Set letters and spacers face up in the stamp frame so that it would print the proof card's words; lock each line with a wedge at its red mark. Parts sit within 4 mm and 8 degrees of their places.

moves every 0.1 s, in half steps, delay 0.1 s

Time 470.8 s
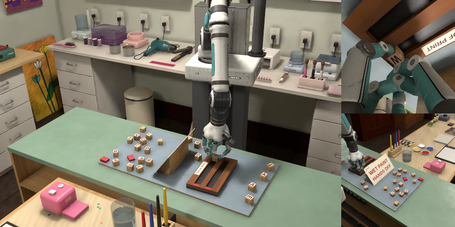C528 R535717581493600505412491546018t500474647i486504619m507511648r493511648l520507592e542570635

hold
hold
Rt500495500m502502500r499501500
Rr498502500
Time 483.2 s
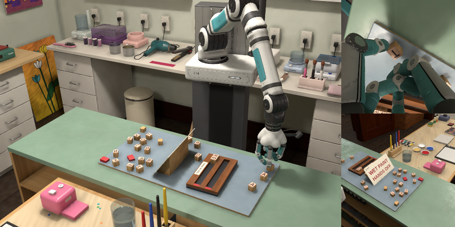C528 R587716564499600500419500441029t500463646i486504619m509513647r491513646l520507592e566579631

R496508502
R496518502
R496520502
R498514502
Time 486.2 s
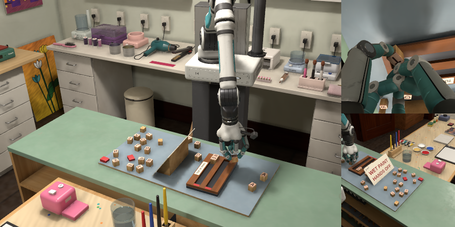C528 R549711569509600499401509512018t500475647i486504619m507511648r493511648l520507592e543570636

R416500514498542496500
R447508509500526500500
R475508506500512500500
R492502503
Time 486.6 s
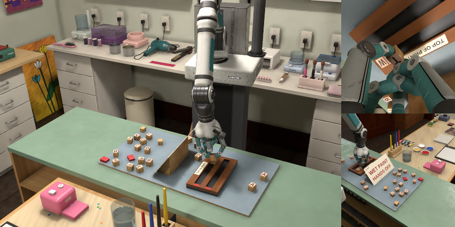C528 R530711572512599494412513545018t500475647i486504619m507511648r493511648l520507592e533569638

hold
R500498502500500502500
hold
hold
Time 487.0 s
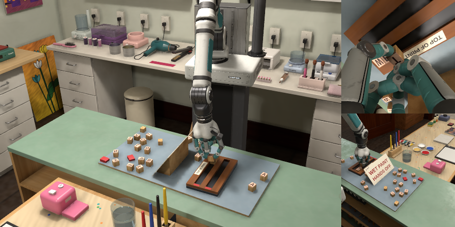C528 R530711572512599494412513545018t500475647i486504619m507511648r493511648l520507592e533569638

R500508502
R500518504
R500520504
R498514502
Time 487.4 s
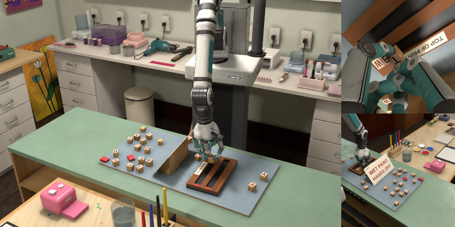C528 R530713572511599494412513545018t500475647i486504619m507511648r493511648l520507592e533570637

R496506504
R495502506502500500500
R500502504505500509500
R506504501510500519500
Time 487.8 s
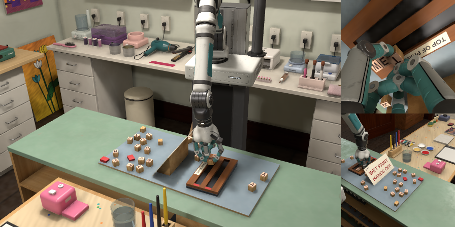C528 R529716572511599495412512545018t500475647i486504619m507511648r493511648l520507592e533571635

R510506501511500525500
R510508501512500523500
R506504503509500515500
R504500504503500506500
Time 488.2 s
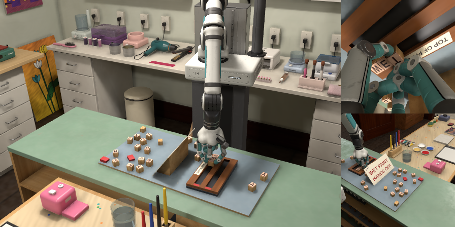C528 R531717572496600503411495545018t500475647i486504619m507511648r493511647l520507592e538574633

R500496504500500502500
hold
R500498502
hold
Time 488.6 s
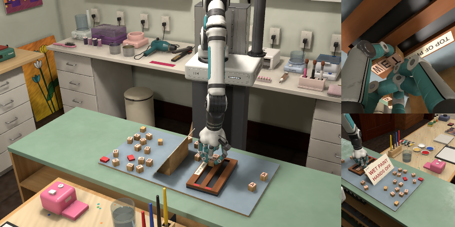C528 R531717572493600504411492545018t500475647i486504619m507511648r493511647l520507592e539574632

hold
hold
Rt500495500m502502500r498502500
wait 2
Rt500495500m502502500r498502500
